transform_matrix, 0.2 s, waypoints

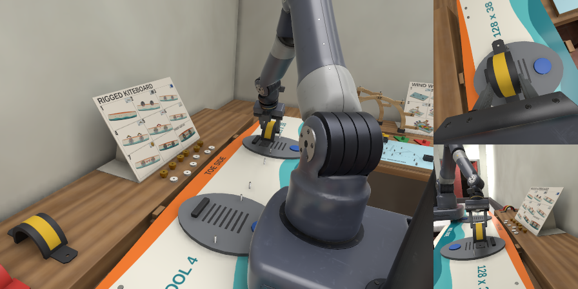R 296 -519 106, -1 -50 -87, -100 0 1, 53. Base. Camera 83 482 477, 37 -83 -42, -91 -42 3
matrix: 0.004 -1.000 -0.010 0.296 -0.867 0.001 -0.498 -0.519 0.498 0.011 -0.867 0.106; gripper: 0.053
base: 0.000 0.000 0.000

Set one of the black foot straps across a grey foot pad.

matrix: 0.004 -1.000 -0.010 0.290 -0.867 0.001 -0.498 -0.520 0.498 0.011 -0.867 0.106; gripper: 0.044
